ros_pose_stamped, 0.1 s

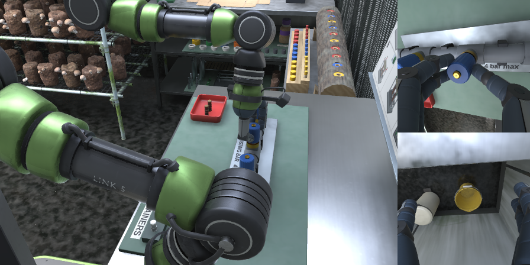R 624 -271 88, 0 0 -100, 100 0 0, 126, tips 0 -75 146, 12 74 147, -12 74 147. L 680 158 117, 10 29 -95, -23 -92 -30, 22, tips 0 18 145, 12 -21 147, -12 -21 146. Base. Camera 728 -549 617, -20 79 -58, 98 21 -4
right_pose: {position: {x: 0.6243, y: -0.2712, z: 0.0879}, orientation: {x: -0.707, y: -0.707, z: 0.001, w: 0.001}}
right_gripper: {position: 0.1261}
right_thumb: {thumb_x: 0.0000, thumb_y: -0.0749, thumb_z: 0.1456}
right_index: {index_x: 0.0115, index_y: 0.0736, index_z: 0.1467}
right_middle: {middle_x: -0.0115, middle_y: 0.0736, middle_z: 0.1467}
left_pose: {position: {x: 0.6804, y: 0.1578, z: 0.1173}, orientation: {x: -0.981, y: 0.122, z: -0.031, w: 0.150}}
left_gripper: {position: 0.0217}
left_thumb: {thumb_x: 0.0000, thumb_y: 0.0182, thumb_z: 0.1446}
left_index: {index_x: 0.0115, index_y: -0.0207, index_z: 0.1466}
left_middle: {middle_x: -0.0115, middle_y: -0.0205, middle_z: 0.1465}
base: {forward: 0.0000, left: 0.0000, turn_left: 0.000}

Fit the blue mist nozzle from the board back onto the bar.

right_pose: {position: {x: 0.6244, y: -0.2709, z: 0.0879}, orientation: {x: -0.707, y: -0.707, z: 0.001, w: 0.000}}
left_pose: {position: {x: 0.6783, y: 0.1597, z: 0.1164}, orientation: {x: -0.887, y: 0.437, z: -0.073, w: 0.132}}
left_gripper: {position: 0.0071}
left_thumb: {thumb_x: 0.0000, thumb_y: 0.0071, thumb_z: 0.1407}
left_index: {index_x: 0.0115, index_y: -0.0099, index_z: 0.1430}
left_middle: {middle_x: -0.0115, middle_y: -0.0108, middle_z: 0.1436}
